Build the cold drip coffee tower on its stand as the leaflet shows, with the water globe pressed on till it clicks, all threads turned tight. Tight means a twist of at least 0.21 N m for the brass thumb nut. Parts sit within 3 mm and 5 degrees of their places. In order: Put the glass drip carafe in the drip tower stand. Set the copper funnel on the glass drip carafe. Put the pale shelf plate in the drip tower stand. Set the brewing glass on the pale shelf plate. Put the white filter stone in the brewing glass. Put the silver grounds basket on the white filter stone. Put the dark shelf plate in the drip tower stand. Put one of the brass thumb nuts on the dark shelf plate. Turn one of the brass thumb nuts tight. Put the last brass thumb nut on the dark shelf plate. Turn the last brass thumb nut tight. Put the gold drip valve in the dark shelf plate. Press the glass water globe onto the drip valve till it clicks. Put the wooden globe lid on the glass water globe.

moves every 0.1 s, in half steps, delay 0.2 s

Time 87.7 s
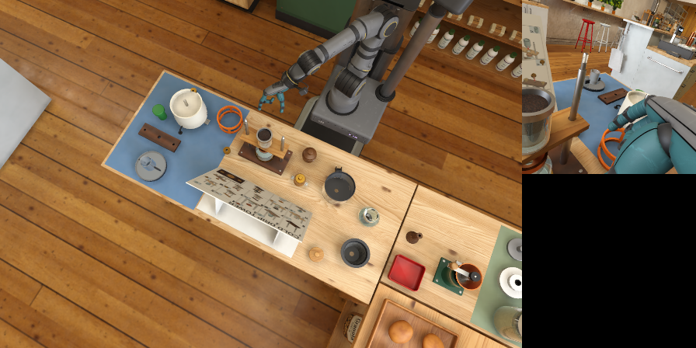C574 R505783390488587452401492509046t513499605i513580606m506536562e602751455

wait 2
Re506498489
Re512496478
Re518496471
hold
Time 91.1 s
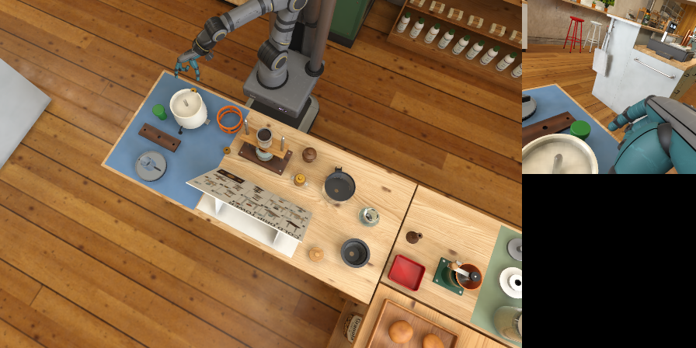C574 R426783425488587452401492510046t513499605i513580606m506536562e526750485

R447490435511472504500
R438488419513464505500
R437490413515458505500
R441492412515456505500
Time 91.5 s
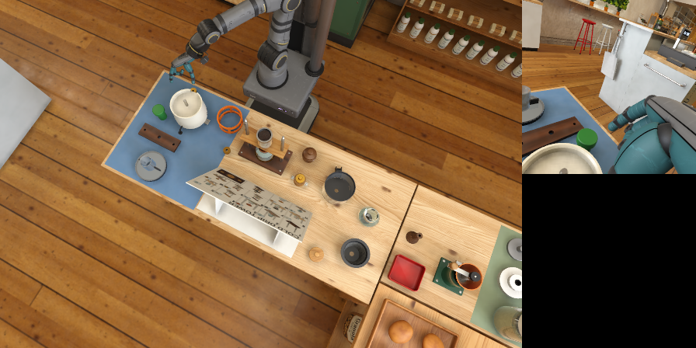C574 R421782419492589455400490500046t513499605i513580606m506536562e520748483

R449496415515456507500
R456498418515456507500
R461504425517456507500
R464510430517456507500
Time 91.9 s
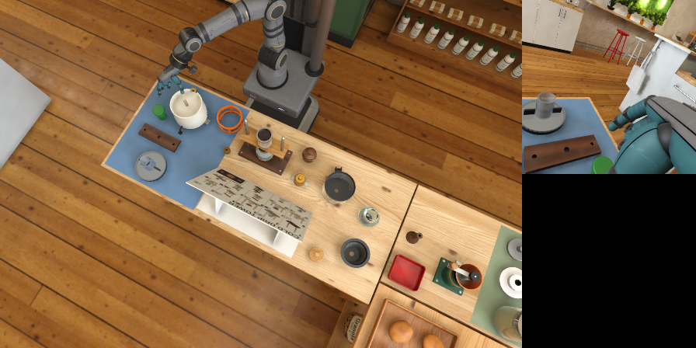C574 R412781405500593462404489475046t513499605i513580606m506536562e506745472

R465518436517454507500
R462526444515454505500
R458540453515454505500
R454552465515454505500
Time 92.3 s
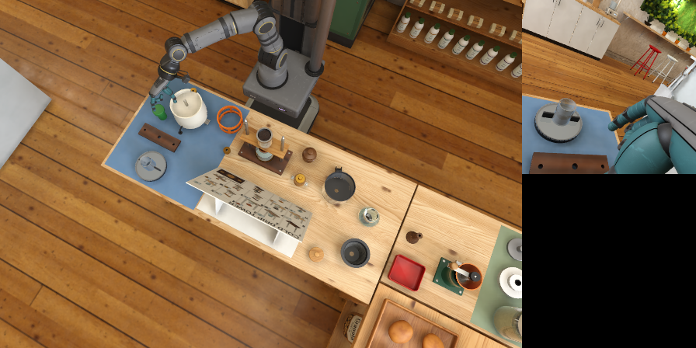C574 R406782394505596472413490451046t513499605i513580606m506536562e496746458

R449568478515456505500
R445578492515456507500
R440590503515456507500
R441596511515458505500
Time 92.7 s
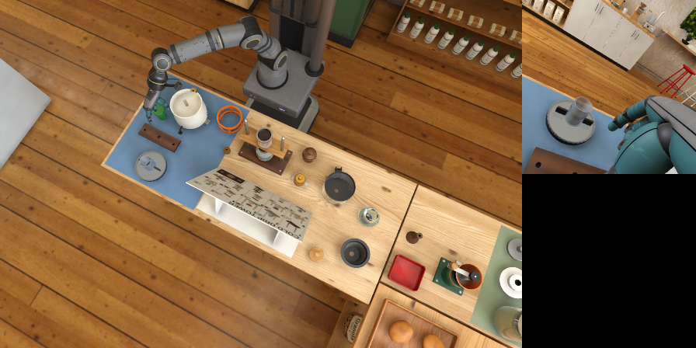C574 R399791389508598483429494430046t513499605i513580606m506536562e485752448

R446592514513462505500
R456578516511470504500
R471552511507480503500
hold
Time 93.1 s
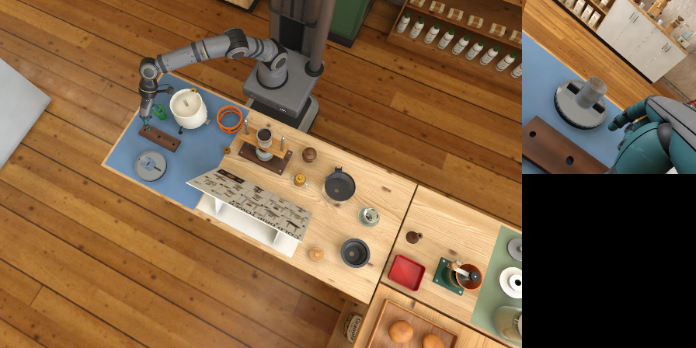C574 R390806391508599493447498415046t513499605i513580606m506536562e473760443

hold
hold
hold
hold
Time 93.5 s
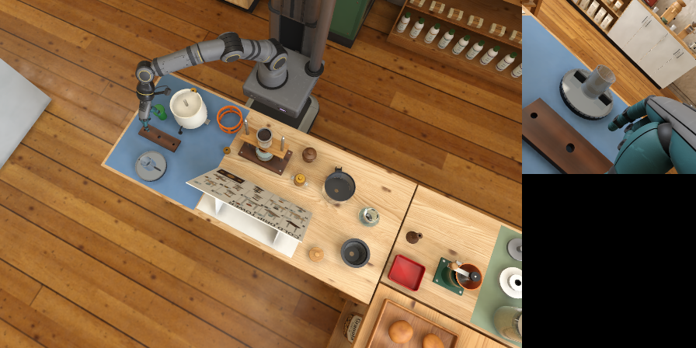C574 R387811392507600496452500412046t513499605i513580606m506536562e468764443

hold
R500498500
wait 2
R500498502m499500501
Rt500498500i501503500m499501510
Rt500494499i503506499m498509527
Rt500492499i505508499m498533539
Rt500492499i504506499m499550532
Rm500539516
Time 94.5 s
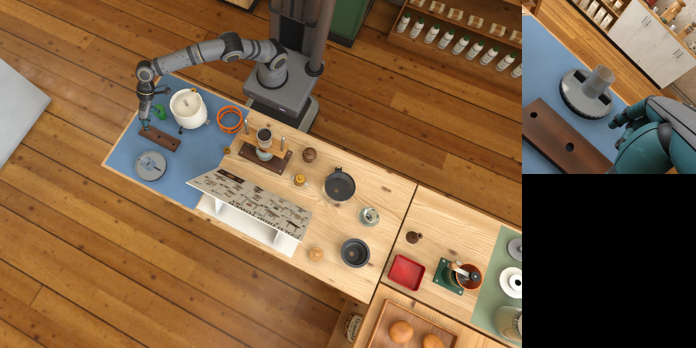C574 R387811393507600496452500412053t513496604i514584605m504539581e468764443

Ri501501500m501526503
Rm500511500
hold
R499508494t500505501i500495501m500496500
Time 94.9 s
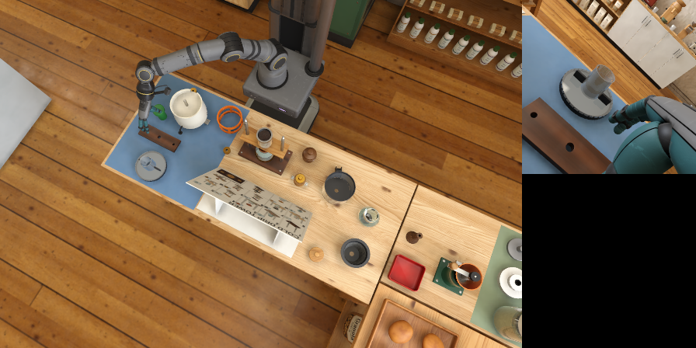C574 R387811393507600496452500412081t513490603i518589604m504585606e468764443

R499524484t500507501m500496499
R499544471i500495501m500496500
R499564461t500504501m500501500
R499576461t500501500i500499500m500498500
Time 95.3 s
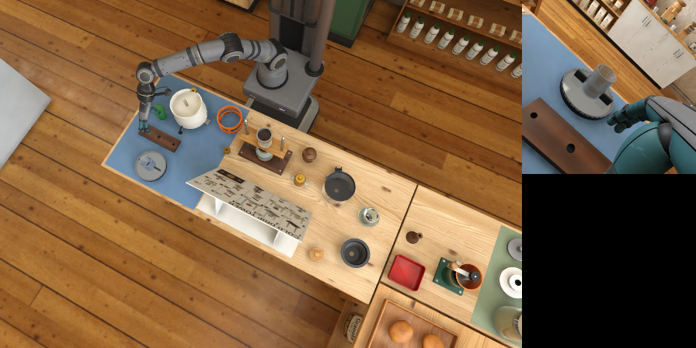C574 R387813391507600496452500412077t513495604i518584605m503585605e468764442

R500578469
R502570480
R502560488
R503546494
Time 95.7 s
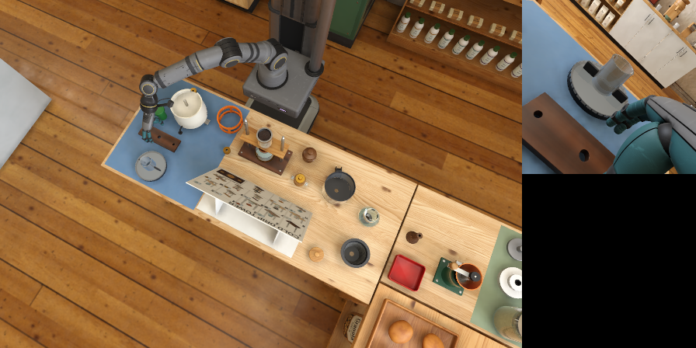C574 R387824386508600496452500412074t513497604i518583606m503583605e466768440

hold
hold
hold
R500500500
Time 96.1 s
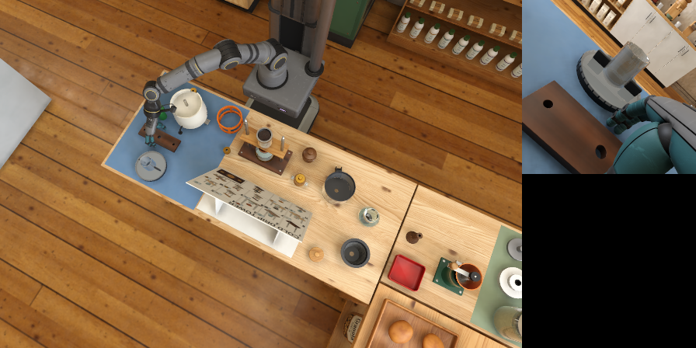C574 R387831385507600496452500412074t513497604i518583605m503583605e465769439

hold
Rt499504500i500498500m500497500
Rt499506500i500496500m500495500
Ri500496500m500495500
Rt500505500i500496500m500495500
Rt500505500i500496500m500495500
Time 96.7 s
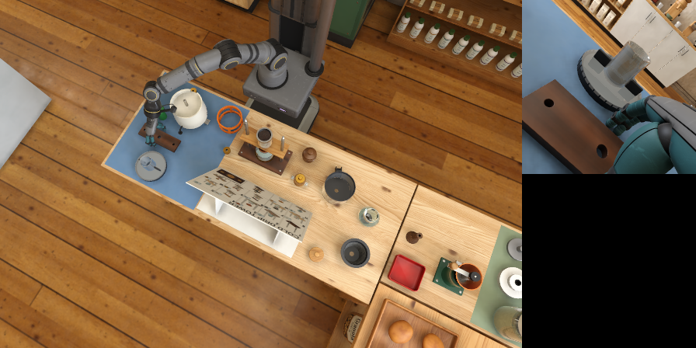C574 R387831385507600496452500412066t513501604i518580606m504579605e465769439

Rt500505500i500496500m500495500
Rt500505500i500496500m500495500
Rt501500500i500496500m500499500
Ri500496500
Rt500505500i500498500m500498500
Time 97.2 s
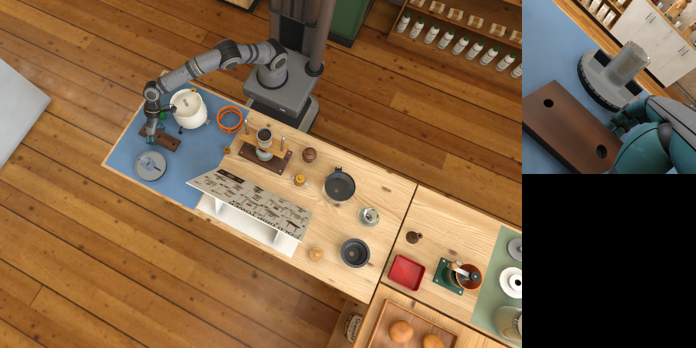C574 R387831385507600496452500412056t512506604i518575605m504574605e465769439

Rt500515499i500494500m500496499
Rt501523497i500489499m500493499
R500496500t501522497i500488499m500493499
R504474499t501522497i500486499m500491499
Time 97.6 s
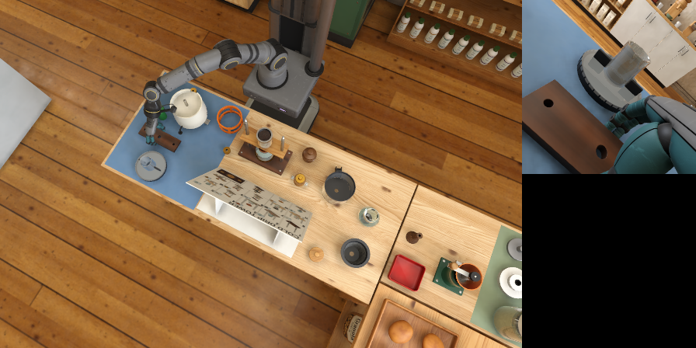C574 R387831385507600496452500412054t513507604i518573605m504573605e465769439

R513450496
R537422489
R562408483m500491499
R584400475
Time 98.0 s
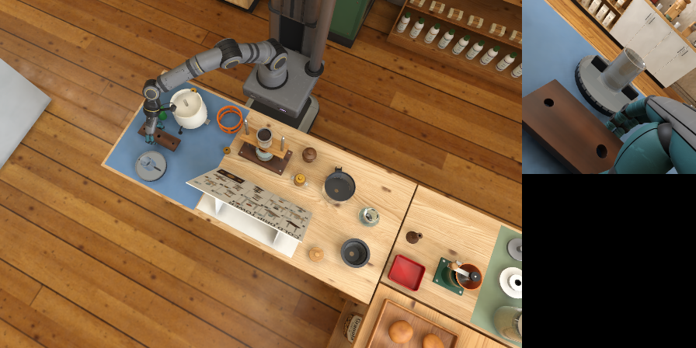C574 R388827384507600496452500412053t513508604i518573605m504573605e466768439

R597400474
R603402471
R605406471
R608408470
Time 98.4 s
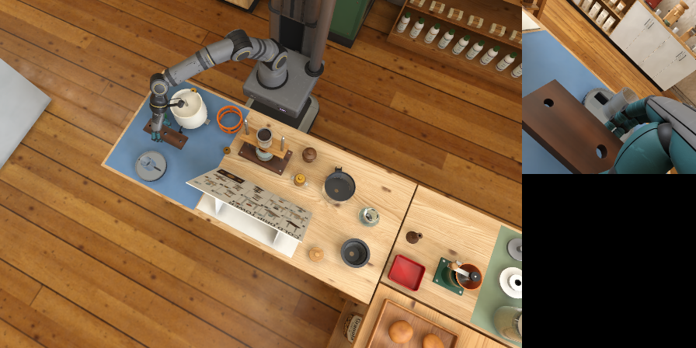C574 R401811380507600496452500412053t513508604i518573605m504573605e476759441

R607408471
R609408472500498498500
R609408472
R609410472
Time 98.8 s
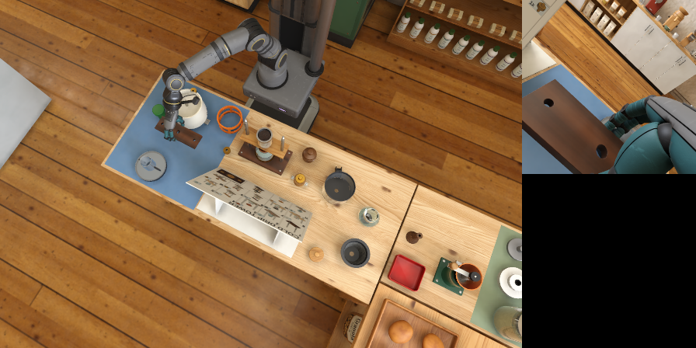C574 R419797375507600496452500412053t513508604i518573605m504573605e488752446

R609408472
R609408472
R609408472
R611410472
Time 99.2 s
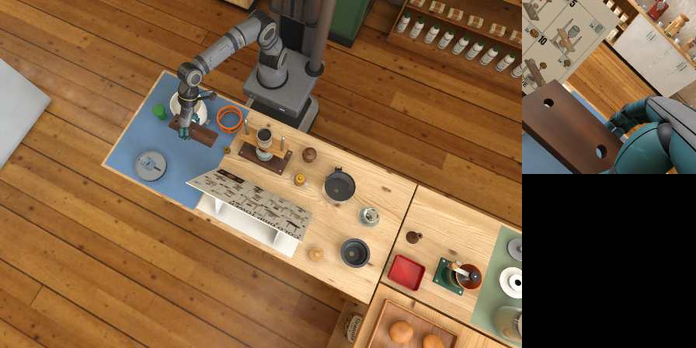C574 R436782371507600496453500412053t513508604i518573605m504573605e496748451

R611412474
R615418475
R620424478
R627436483
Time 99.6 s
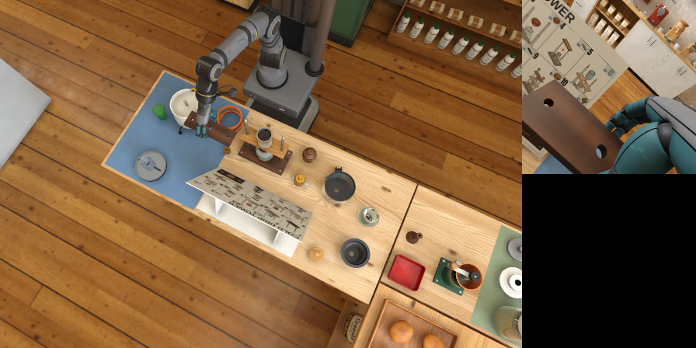C574 R454767366507600496453500412053t513508604i518573605m504573605e500747454

R632450488500498500500
R637470496
R636490499
R623508505
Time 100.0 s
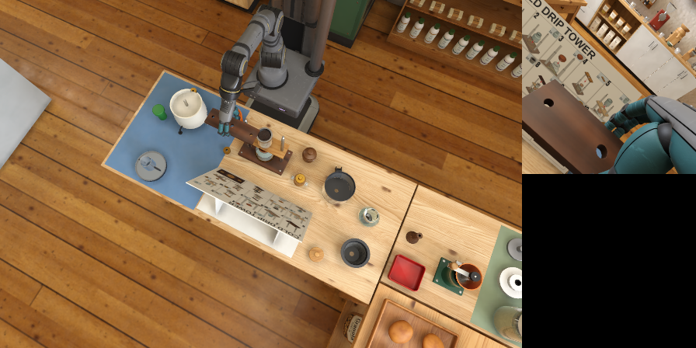C574 R475757363507600496453500412053t513508604i518573605m504573605e503746456

R602516509
R568514509
hold
hold
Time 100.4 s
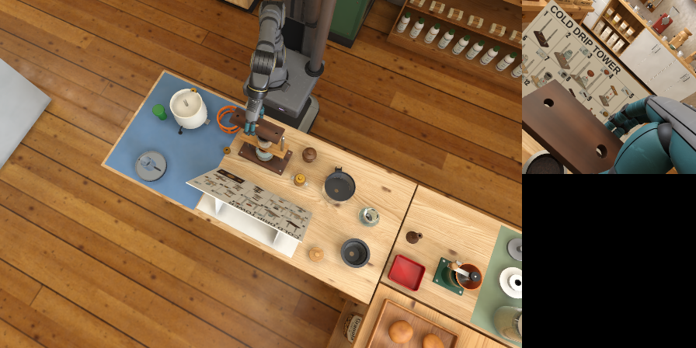C574 R495758364507600496453500411053t513508604i518573605m504573605e506745460

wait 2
R498500500
hold
R500508500
R506522501500498500500
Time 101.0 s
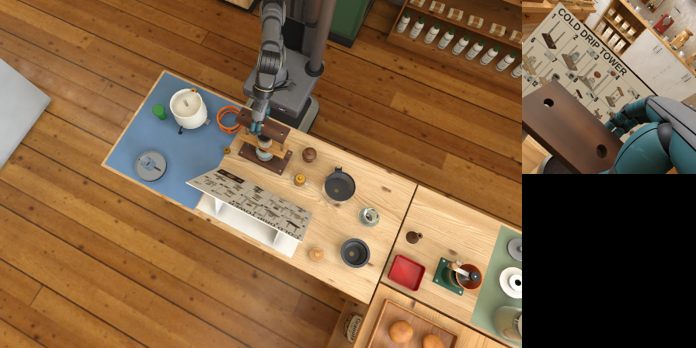C574 R498759364507600496454500411053t513508604i518573605m504573605e507745462

R507532503
R506536503
R502530502500498498500
hold
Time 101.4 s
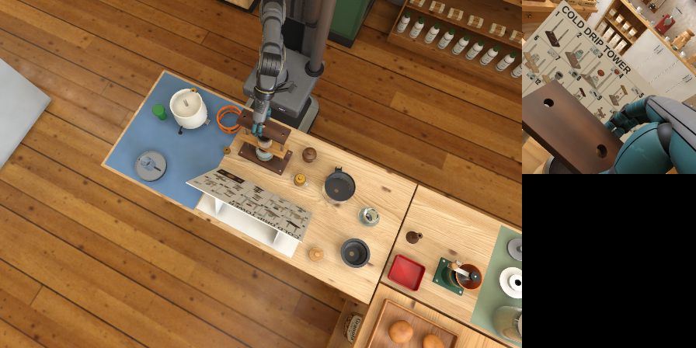C574 R499763365507600496454500411053t513508604i518573605m504573605e507745464

hold
R498502500500500500500
hold
hold
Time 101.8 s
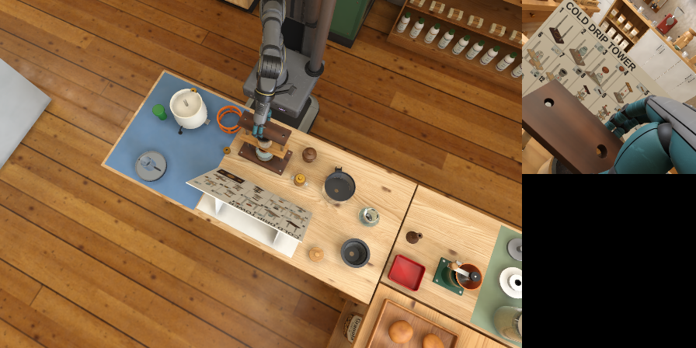C574 R499766365508600496455500411053t513508604i518573605m504573605e507745465

R498508500
R496516499502500502500
R496524499
R498524500
R498518500
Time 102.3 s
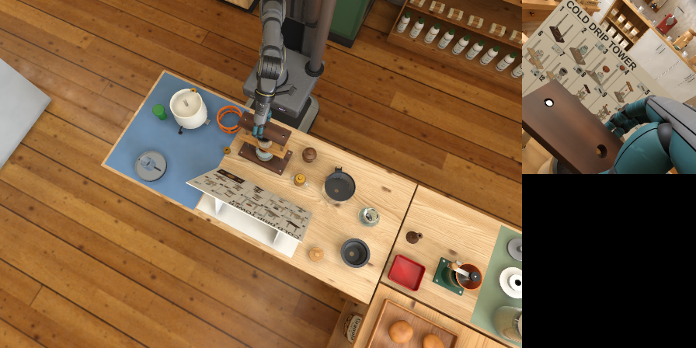C574 R499767365508600497455500411053t513508604i518573605m504573605e507745466

hold
hold
hold
hold
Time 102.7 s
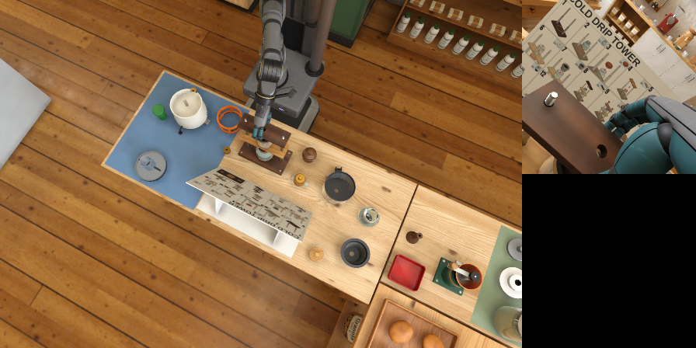C574 R499770365507600497455500411053t513508604i518573605m504573605e507745466

hold
R498500500
R496500499
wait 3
Rt500511499i499493500m500496500
Rt499500500i500499500m500500501
Rt500499500i500501500m500501500
Rt500499500i500502500m500502500
Rt500499500i500502500m500502499
R498496500t500498500i500503500m500503500
R498478502t500491500i500507500m500507500
R491458502t500492500i500505500m500505500
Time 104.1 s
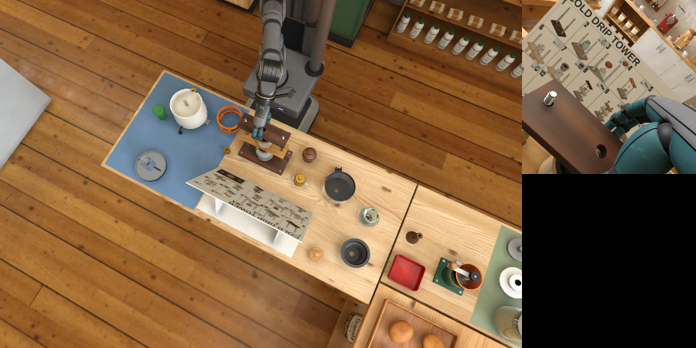C574 R498770365507600497455500411058t513505604i518575605m504575605e507745466

R475450512500496500500t500495500
R454456520502490502500
R423468532502486502500
R399478540500484502500
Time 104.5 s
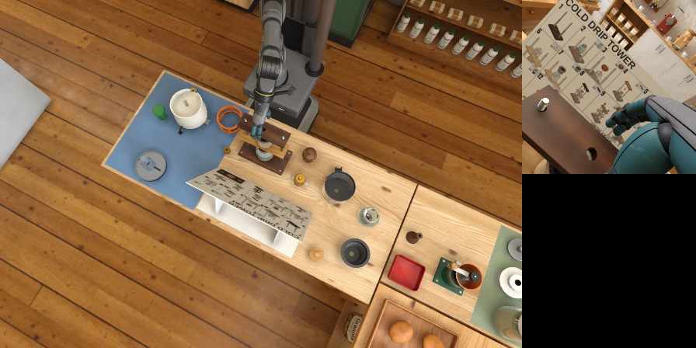C574 R497765365507600497455500411071t513497604i518580605m503581605e507745465

R387494538500484502500
R387510529500484502500
R399542517502482502500
R415574510501478504500
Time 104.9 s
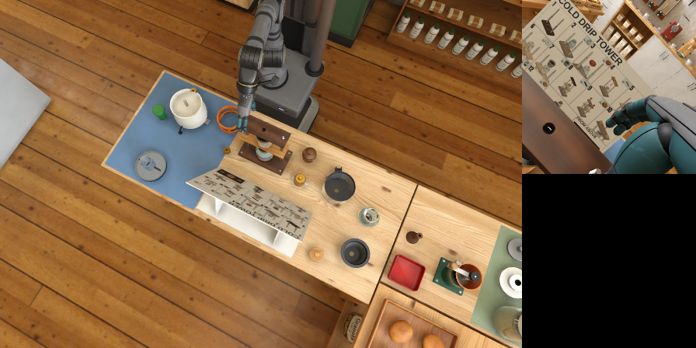C574 R484761371506600498463500407071t513497604i518580605m503581605e506745467

R431602507501474504500
R446620508499472504500
R456632508499472504500
R464638507499472504500
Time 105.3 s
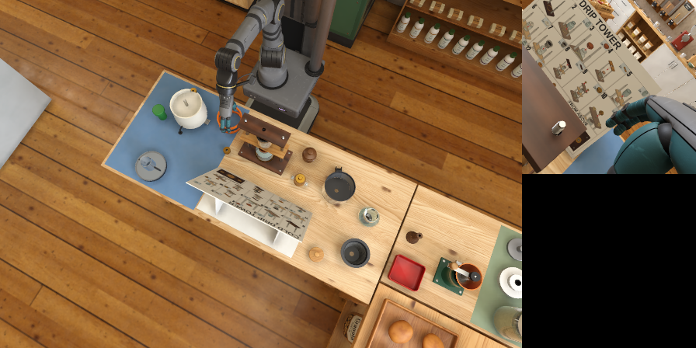C574 R469771373504600499474500403071t513497604i518581605m503581605e504745467

R468640508501472504500
R472638509501472506500
R474632509501474504500
R478618508499476504500
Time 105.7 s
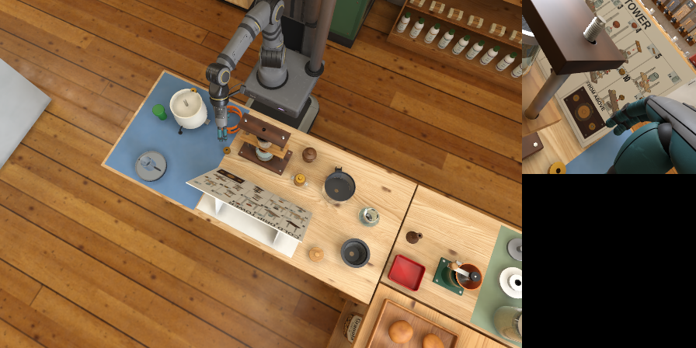C574 R463792375503600499490500401071t513497604i518581605m503581605e504745467

R485582505
R491544502500490502500
hold
hold
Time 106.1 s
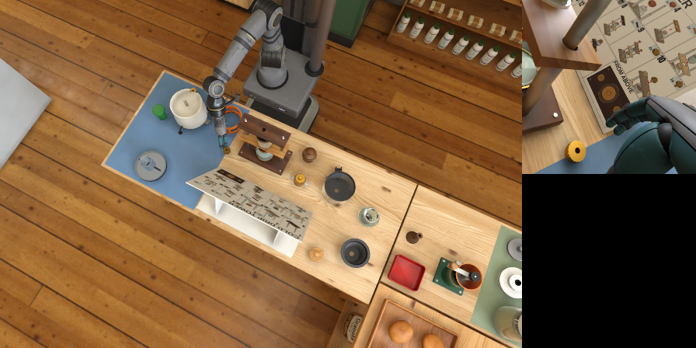C574 R459812376501600500503500400071t513497604i518581605m503581605e502745461

hold
R500500500
R500510490t500506500i500494500m500494500
R501528474t500511500i500489500m500488500
R501550462t500502500i500499500m500499500
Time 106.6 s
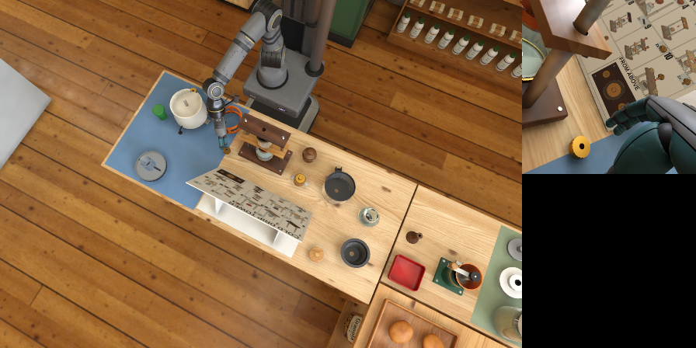C574 R459814376500600500505500400071t513497604i518581605m503581605e502746460

R502570458t500509500i500495500m500497500
R500576465t500503500i500496500m500496500
R500574480t500504500i500496500m500495500
R500556492t500499500i500500499m500498500
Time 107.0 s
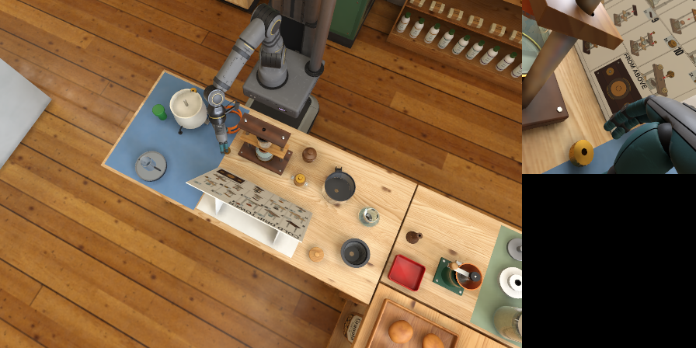C574 R459820371500600500505500400058t513504605i518575606m503575605e501747454

R498534498t500508500i500495500m500498500
Rt500501500i500498500
Rt500504500i500496500m500498500
Rt500499500i500501500
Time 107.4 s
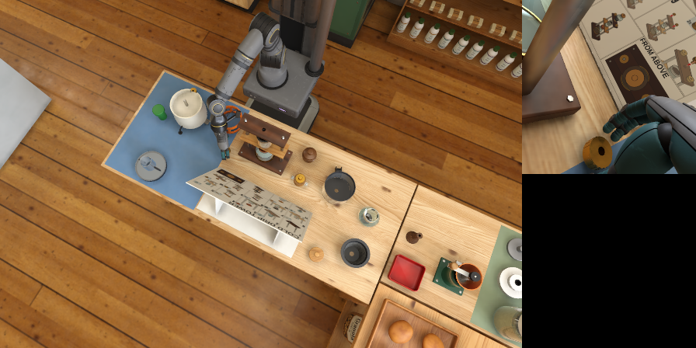C574 R459830369500600500505500400049t513509605i518570605m504571605e499748448

hold
Rt500502500i500497500m500497500
Rt500504500i500495500m500495500
Ri500495500m500495500
Rt500505500i500495500m500495500
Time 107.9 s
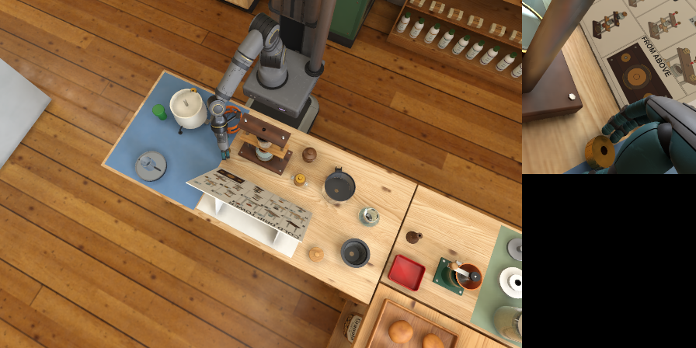C574 R459831369500600500505500400043t513512605i518567605m504567605e499748448

Rt500505500i500495500m500495500
Ri500495500m500495500
Rt500505500i500495500m500495500
Rt500505500i500495500m500495500
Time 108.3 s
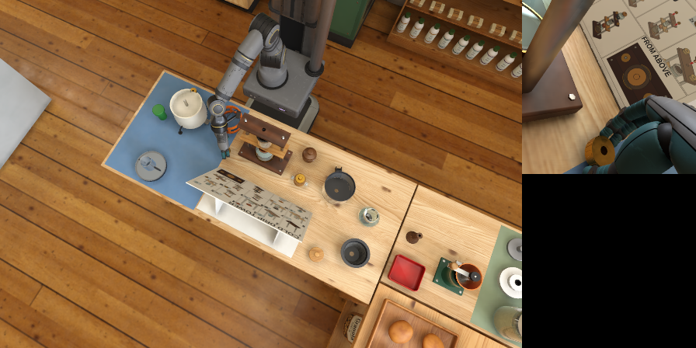C574 R459831369500600500505500400031t513517605i518560605m504561605e499748448

Rt500505500i500499500m500495500
Rt500500499m500495500
Rt500504499i500497499m500499499
Rt500509498i500494499m500499499
